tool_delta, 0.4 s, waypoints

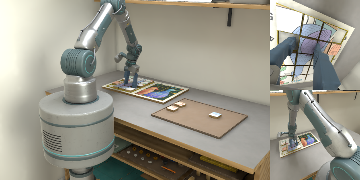R -58 614 1909, -21 97 15, -76 -26 60, 56. Base. Camera 652, 0 33 94, 100 0 0

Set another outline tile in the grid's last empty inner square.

R503498478500501497500 B500500500
